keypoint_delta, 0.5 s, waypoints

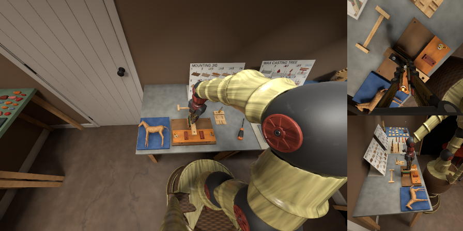R 132 672 378, 0 100 -1, 67 -1 -74, 7. Base. Head 0 58. Camera 805, 0 85 52, 100 0 0

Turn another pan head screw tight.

R501499500528501501475501499 B500500500
